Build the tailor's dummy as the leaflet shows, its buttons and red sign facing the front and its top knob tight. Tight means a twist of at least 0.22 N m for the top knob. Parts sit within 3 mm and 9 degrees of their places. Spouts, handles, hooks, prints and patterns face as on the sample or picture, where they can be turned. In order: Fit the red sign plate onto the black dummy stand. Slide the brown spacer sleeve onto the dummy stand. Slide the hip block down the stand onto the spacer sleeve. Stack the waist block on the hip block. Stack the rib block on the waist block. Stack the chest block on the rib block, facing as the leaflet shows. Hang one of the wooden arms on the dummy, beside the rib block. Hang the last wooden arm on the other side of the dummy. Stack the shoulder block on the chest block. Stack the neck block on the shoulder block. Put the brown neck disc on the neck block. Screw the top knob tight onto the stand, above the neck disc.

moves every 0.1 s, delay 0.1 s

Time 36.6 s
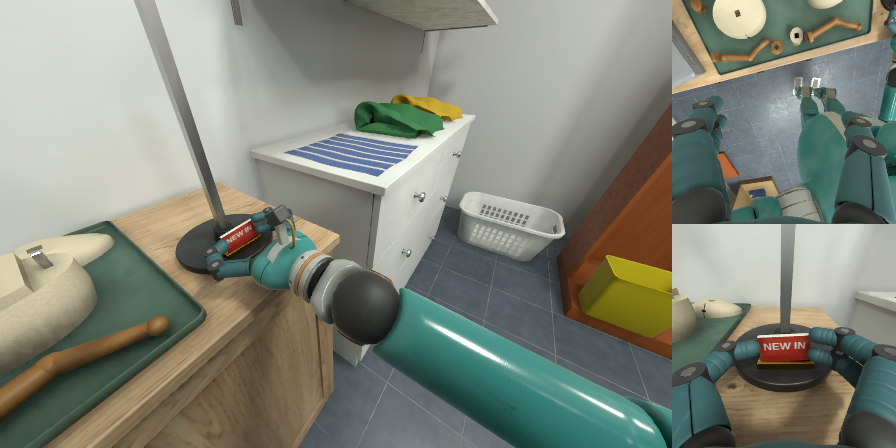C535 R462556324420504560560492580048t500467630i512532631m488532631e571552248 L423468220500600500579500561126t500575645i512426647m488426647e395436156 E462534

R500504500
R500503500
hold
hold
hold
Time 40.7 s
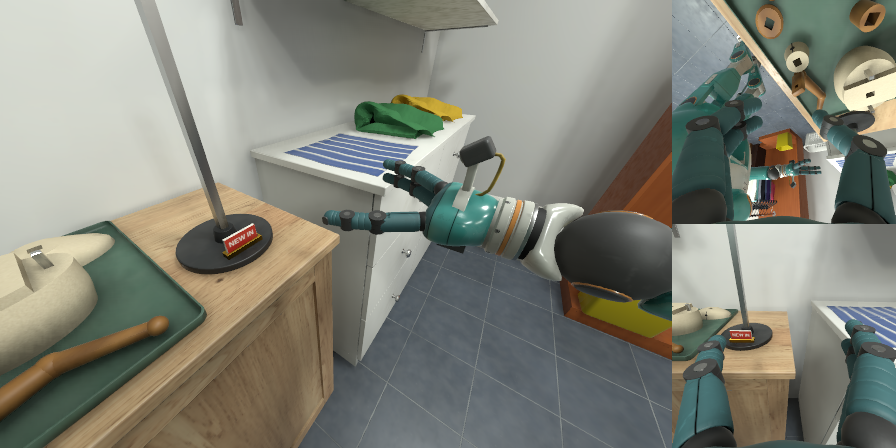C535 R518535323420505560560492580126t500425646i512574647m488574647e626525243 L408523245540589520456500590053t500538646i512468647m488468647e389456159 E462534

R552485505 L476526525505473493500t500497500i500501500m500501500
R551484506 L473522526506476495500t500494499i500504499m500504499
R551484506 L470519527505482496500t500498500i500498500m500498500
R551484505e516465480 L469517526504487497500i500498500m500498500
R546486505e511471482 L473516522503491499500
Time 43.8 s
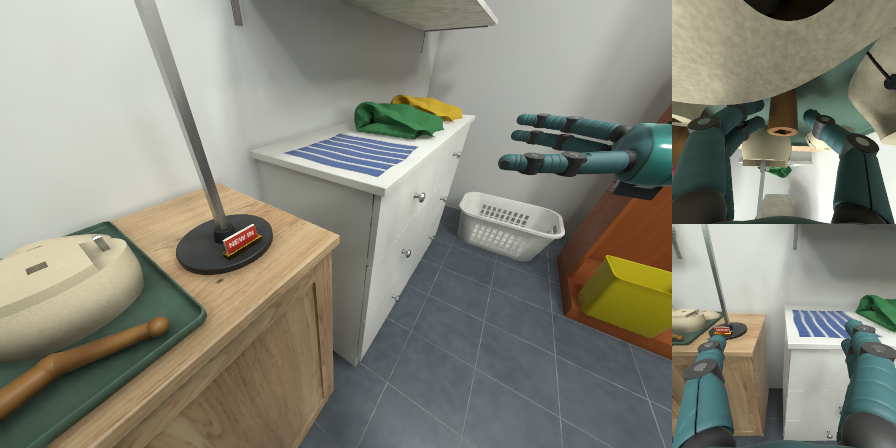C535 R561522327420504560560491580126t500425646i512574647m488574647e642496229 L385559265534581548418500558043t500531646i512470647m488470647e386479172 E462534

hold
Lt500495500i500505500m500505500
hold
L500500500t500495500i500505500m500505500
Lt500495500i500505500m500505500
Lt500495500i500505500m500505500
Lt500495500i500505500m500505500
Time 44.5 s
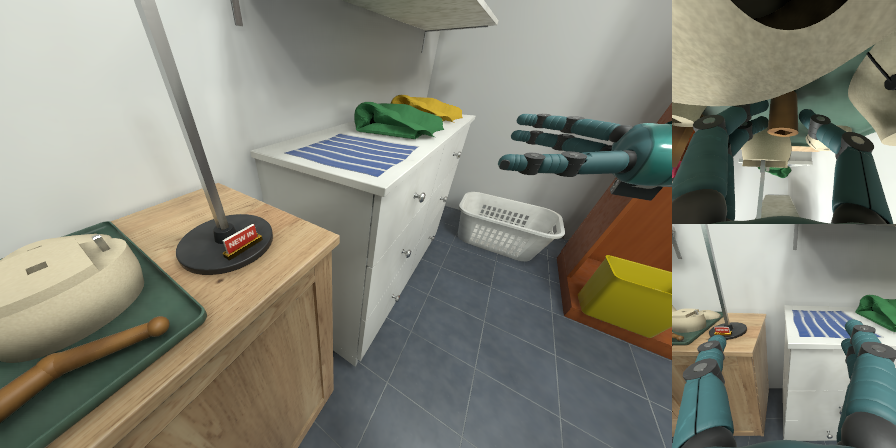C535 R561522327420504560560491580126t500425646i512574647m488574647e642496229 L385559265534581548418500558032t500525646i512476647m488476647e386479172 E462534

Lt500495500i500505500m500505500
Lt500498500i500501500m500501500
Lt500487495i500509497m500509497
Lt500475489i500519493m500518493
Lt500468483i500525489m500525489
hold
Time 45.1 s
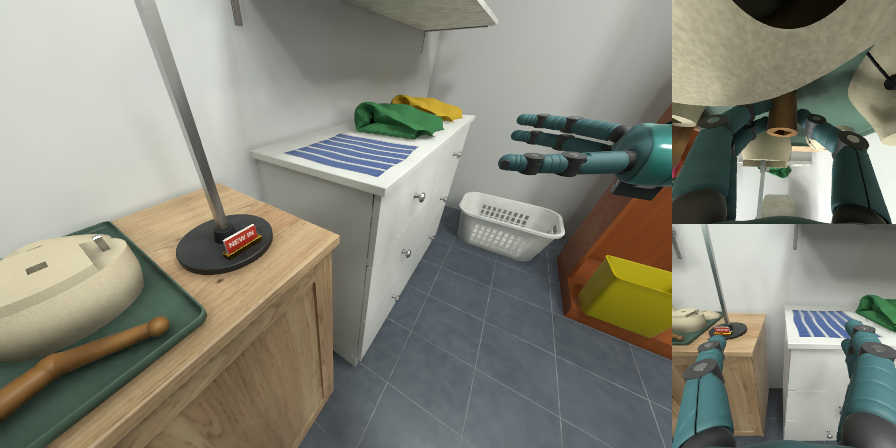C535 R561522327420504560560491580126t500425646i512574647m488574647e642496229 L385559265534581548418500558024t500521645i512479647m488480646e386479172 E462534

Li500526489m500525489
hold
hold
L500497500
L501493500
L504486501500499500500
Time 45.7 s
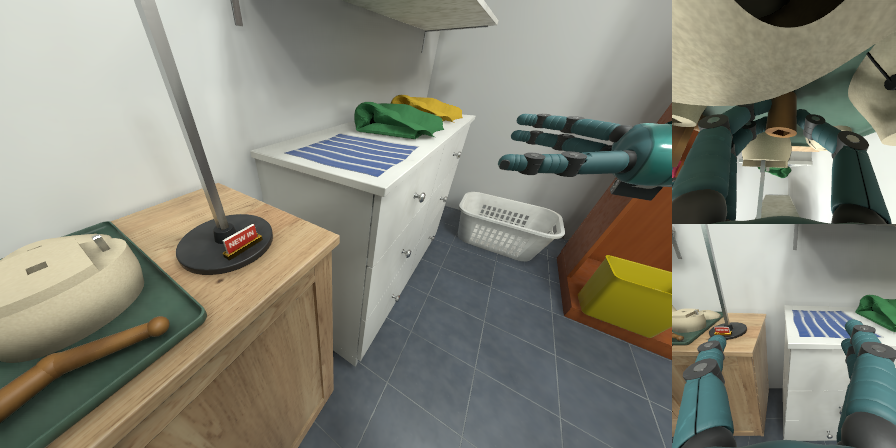C535 R561522327420504560560491580126t500425646i512574647m488574647e642496229 L385558265534581548418500558022t500519645i512479646m488480646e386479172 E462534

L510479503500498500500e498482496
L519472505500495500500
L527467507499493500500
L533463510499492500500
L537464511499491500500
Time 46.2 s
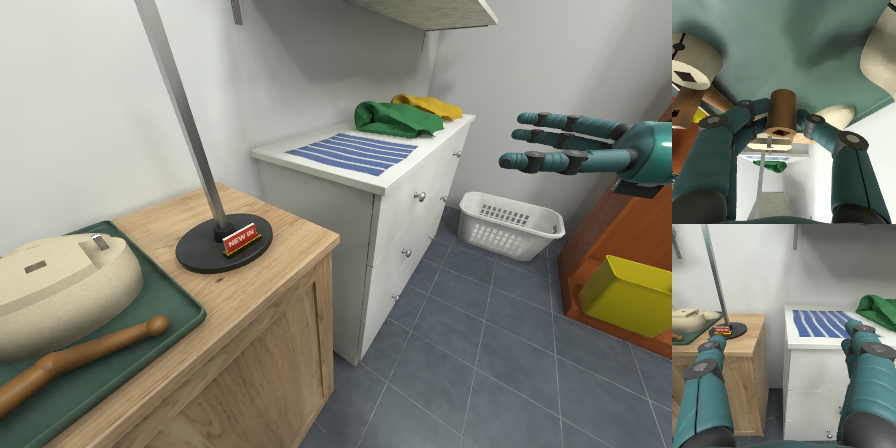C535 R561521327420504560560491580126t500425646i512574647m488574647e642496229 L393546267530581550415500552022t500519645i512479646m488480646e386469170 E462534

L538463512499491500500
L536460514500492499500
L531458515500494499500
L527456516499495499500
L525454518499496499500e504478518
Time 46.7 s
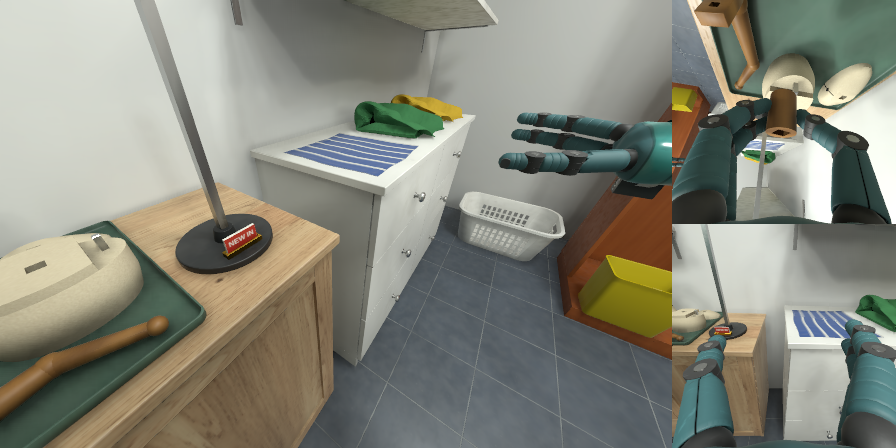C535 R561521327421504561560491579126t500425646i512574647m488574647e642496229 L413523275523582553408500539022t500519645i512479646m488480646e387454173 E462534

L524454519500496500500
L525454519500497500500
L524455519499497499500
L523454521500497499500
L522455522500497500500
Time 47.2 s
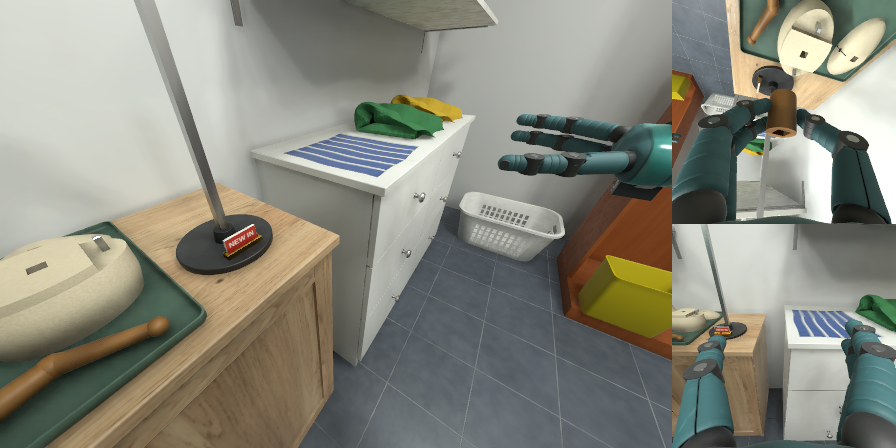C535 R561522327421504561560491580126t500425646i512574647m488574647e642496230 L425501284520582553406501533022t500519645i512479646m488480646e389445182 E462534

L520456525500497500500
L519457529500497500500e514478532
L517459532500496500500
L516459534500496500500
L516460534500496499500
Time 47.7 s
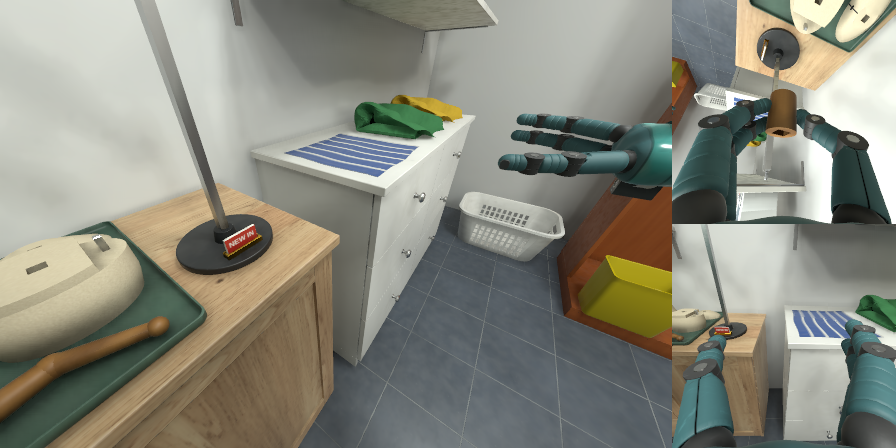C535 R561522327421504561560491579126t500425646i512574647m488574647e642496229 L435477298516582554404501527022t500519645i512479646m488480646e395434198 E462534

L516460534500496500500
L516461534500496500500
L517463535500496500500
L518470536500495500500
L518479536500493500500
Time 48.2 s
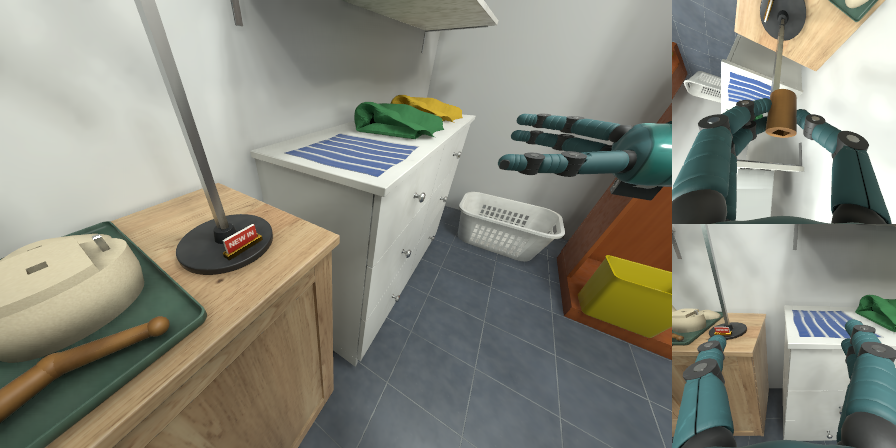C535 R561522327421504561560491579126t500425646i512574647m488574647e642496229 L444456317513583554402502520022t500519645i512479646m488480646e409425217 E462534

L515490532500493500500
L512499525501494500500
L507503514501496500500
L503504506
L500502502500499500500
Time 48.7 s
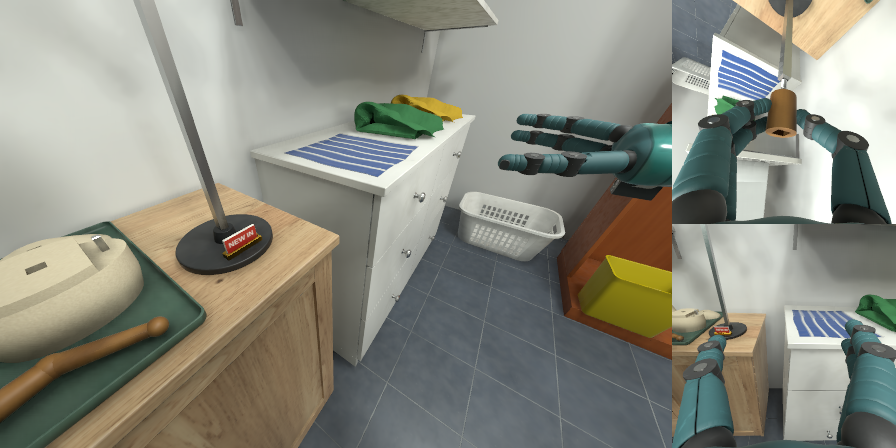C535 R561522327421504561560491579126t500425646i512574647m488574647e642496229 L451451331507583555400502510022t500519645i512479646m488480646e423423230 E462534

L500501501500499500500
L500500500
hold
E501498
E514481
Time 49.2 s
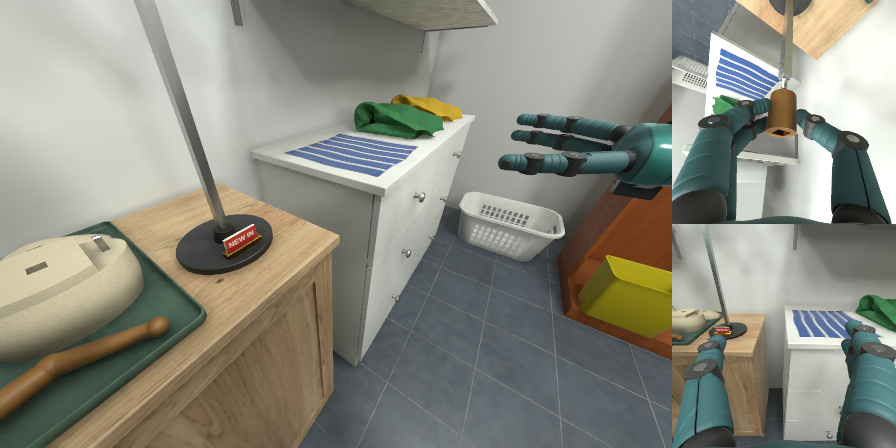C535 R561522327420504560560491580126t500425646i512574647m488574647e642496229 L452452332506583555400502509022t500519645i512479646m488480646e424423231 E462534

E537451
E563419
E580398
E581397
E565416
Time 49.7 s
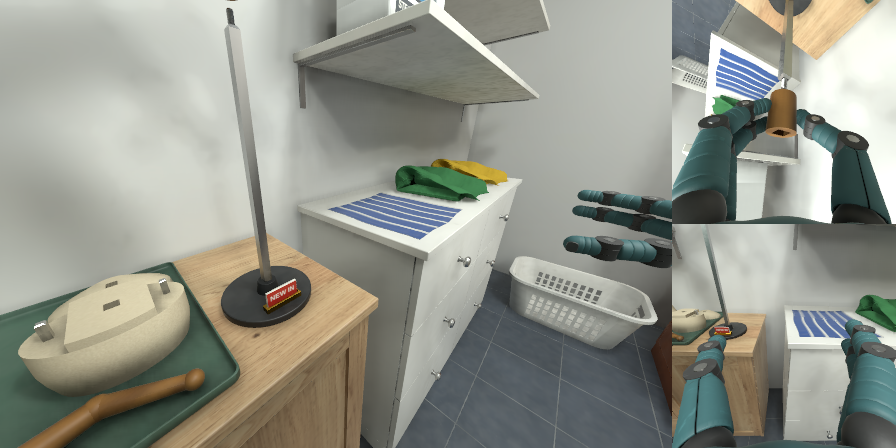C519 R580527312435504576575491565126t500425646i512574647m488574647e639502199 L474458339518583553404502529022t500519645i512479646m488480646e426429246 E474519

E540449
hold
hold
hold
Lt500471485i500527488m500526489
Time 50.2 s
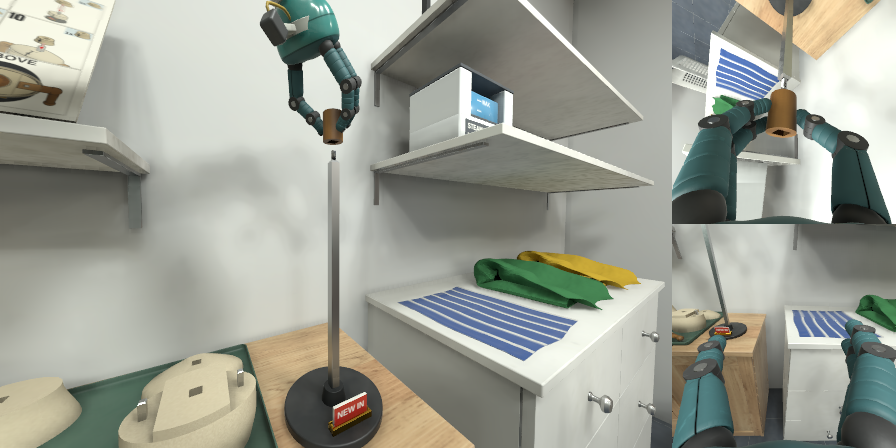C502 R597533293453504588588491547126t500425646i512574647m488574647e629508170 L499464343529583548413502549022t500519645i512479646m488480646e431435263 E488502

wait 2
L500501500
L500503500499501500500
L500506501
L501508501
L501511501499500500500
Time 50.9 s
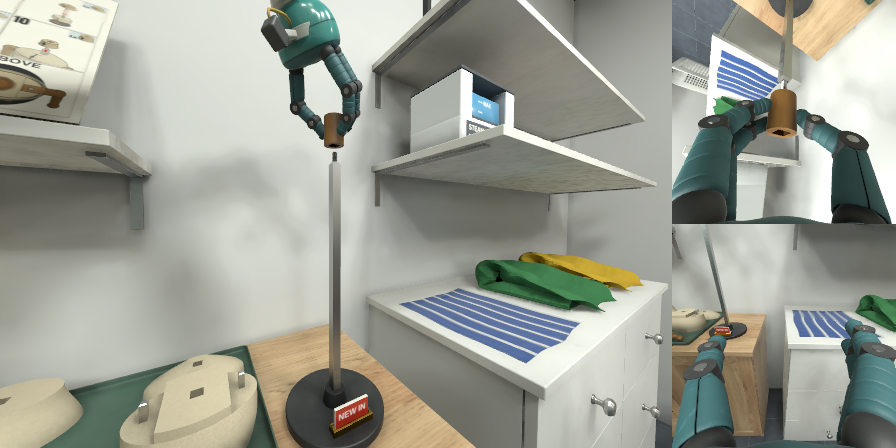C502 R597533292453504588588491547126t500425646i512574647m488574647e629508170 L499466343529583547414502550022t500519645i512480646m488480646e431436264 E488502

L500512500
L500513500
L499513500
L499517500
L500521500
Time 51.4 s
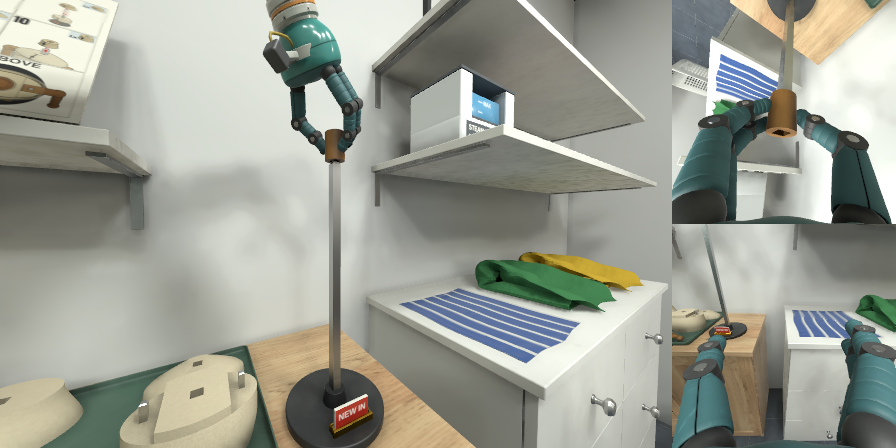C502 R597533293453504588588491547126t500425646i512574647m488574647e629508170 L499471343530584546414503550022t500519645i512480646m488480646e430438264 E488502

L500529500
L500536500
L500544501
L500548501e494515505
L500550500
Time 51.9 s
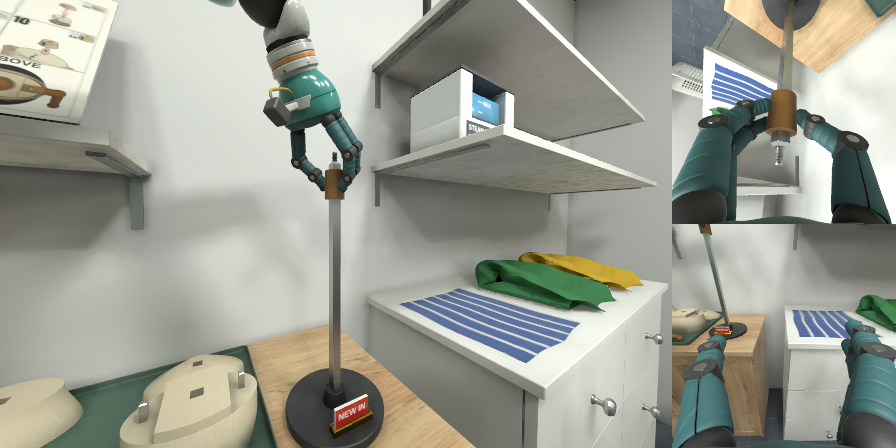C502 R597533293453504588588491547126t500425646i512574647m488574647e629508170 L499491343530584546414503550022t500519645i512479646m488480646e425446267 E488502

L499549500
L499550501
L500550501
L500550501
L499551501
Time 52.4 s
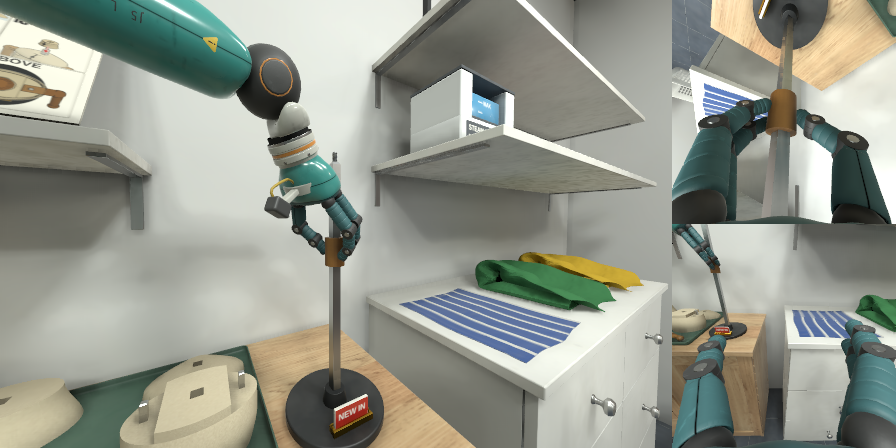C502 R597533293453504588588491547126t500425646i512574647m488574647e629508170 L499515343530584546414503551022t500519645i512479646m488480646e424455270 E488502

L499550501
L499550501
L499550501e506524506
L499550501
L499548501
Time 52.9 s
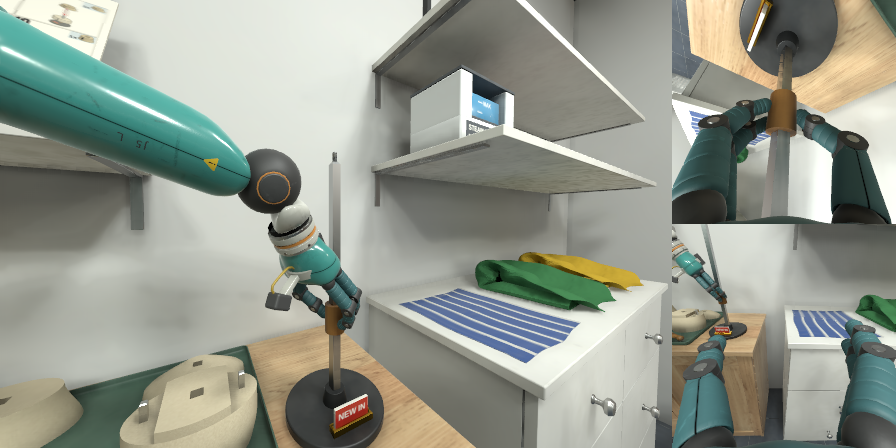C502 R597533293453504588588491547126t500425646i512574647m488574647e629508170 L499545343530584546414503551022t500519645i512479646m488480646e426471274 E488502

L499543501
L499532502
L499522502
L499512501t500472487
L499506501
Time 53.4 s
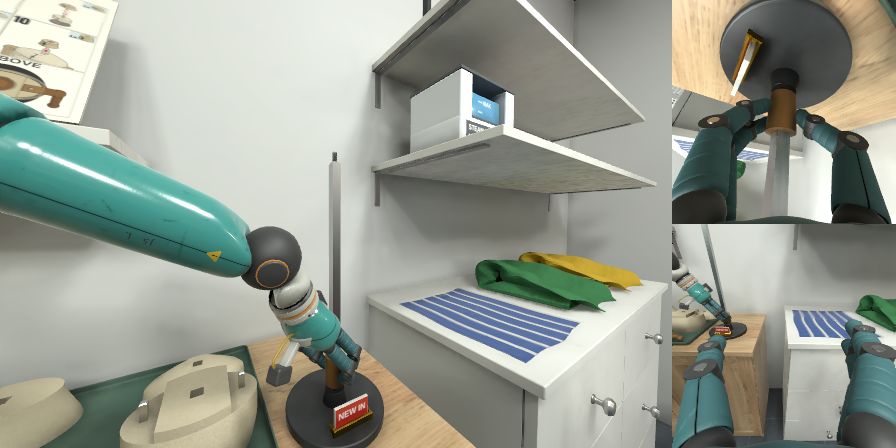C502 R597533293453504588588491547126t500425646i512574647m488574647e629508170 L499563343530584546414503551022t500519645i512479646m488480646e428482275 E488502

L499502502
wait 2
Lt500485494i500515495m500514495
L499501502t500499500i500501500m500501500
Lt500501500i500499500m500499500
Lt500503500i500498500m500498500
Lt500504500i500497500m500497500
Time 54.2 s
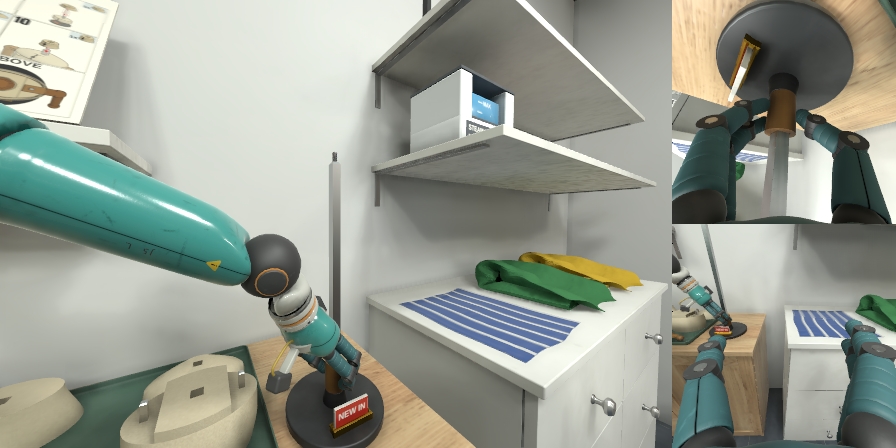C502 R597533293453504588588491547126t500425646i512574647m488574647e629508170 L499563343530584546414503551027t500521645i512477647m488478647e428482275 E488502

Lt500508500i500494500m500493500
Lt500508501i500494500m500493500
Lm500495500
L501499499t500504500m500497500
L500497497t500511500i500491500m500490500
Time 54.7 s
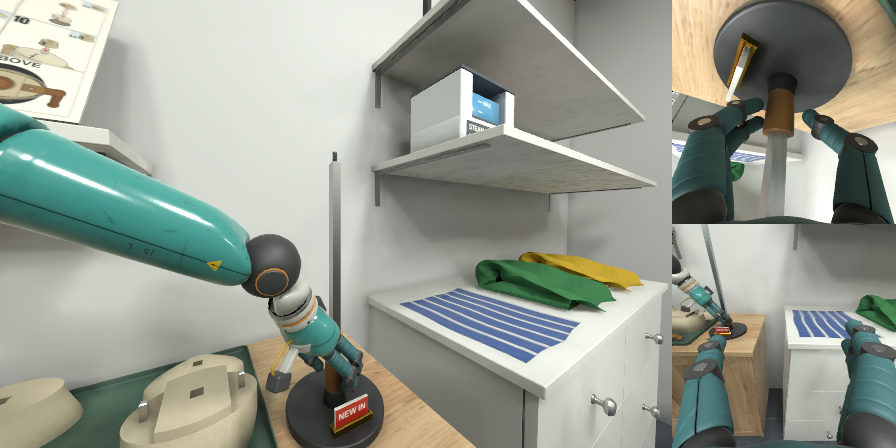C502 R597533293453504588588491547126t500425646i512574647m488574647e629508170 L499563343530584546414503551042t500530646i512470647m488470647e428482275 E488502

L498495495t500519500i500483500m500482500
L495490491t500525500i500476500m500476500
L492485485t500526500i500473500m500473500e485483496
L486480479t500528499i500473499m500473499e478478493
L480478475500501500500t500517500i500483500m500484500e472477489
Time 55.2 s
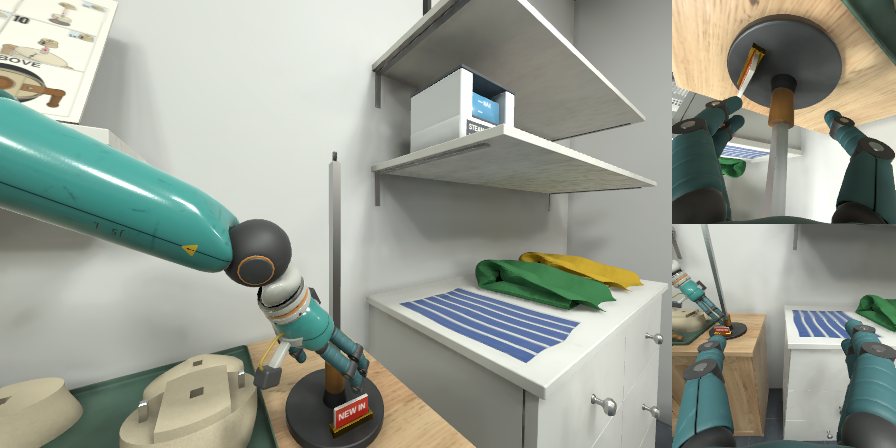C502 R597533292453504588588491547126t500425646i512574647m488574647e629508170 L495557337530584546414503551109t500564646i512438648m488438647e421475273 E488502

L473476474500504501500i500488499m500488499e466475484
L466475474499506501500t500505500e462474479
L459478476498508501500t500503500e460476474
L455480479499509501500e460479470
L453486479499508501500e461484468
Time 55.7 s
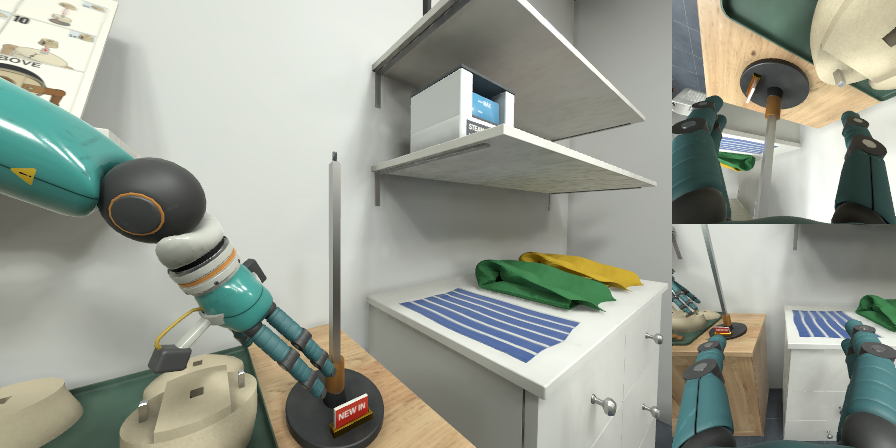C502 R597533292453504588588491547126t500425646i512574647m488574647e629508170 L479545325533584542419502559126t500575646i512426646m488426646e406464264 E488502

L451493479499506501500e463490466
L449499478499504501500e465495464
L449502478499503501500e467498462
L449506478499502500500e470501462
L449505479499502500500
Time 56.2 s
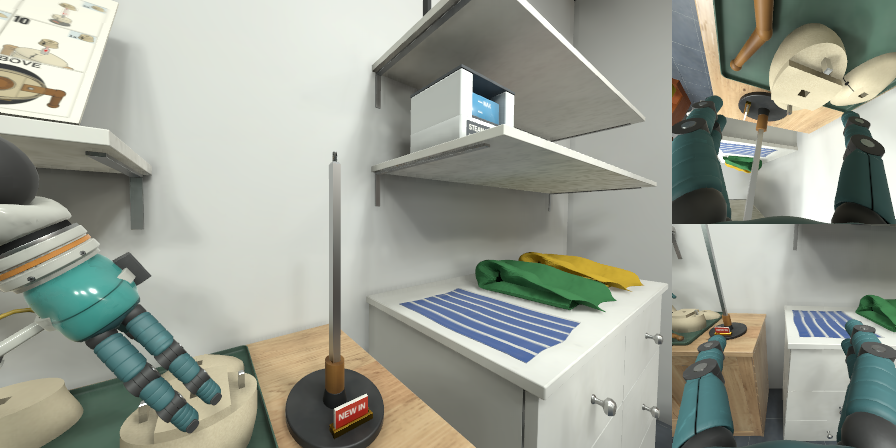C502 R597533292453504588588491547126t500425646i512574647m488574647e629508170 L452543313535585539424501566126t500575646i512426646m488425646e386459244 E488502

L448504479500502501500
L448504479500502501500
L448505480
L448505481500502500500
L448505481
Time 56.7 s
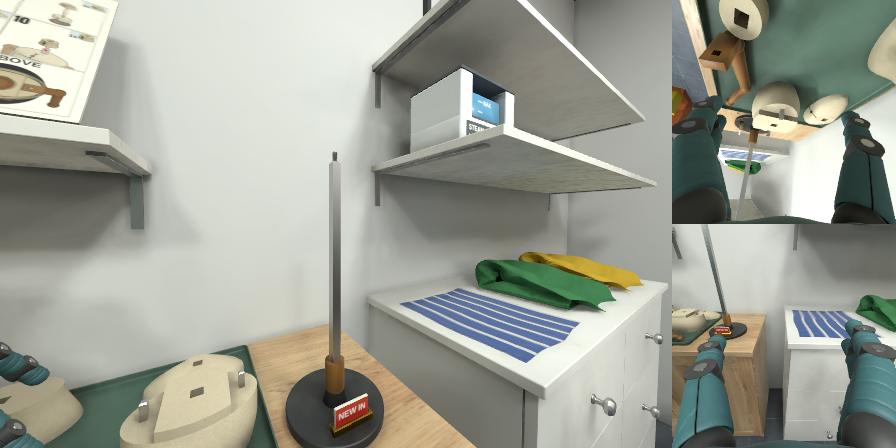C502 R597533292453504588588491547126t500425646i512574647m488574647e629508170 L424545302536585538426502567126t500575646i512426646m488425646e373461222 E488502

L448505481499502501500
L448504481499503501500
L448504481500505501500
L449504480500509502500
L452505479499513502500
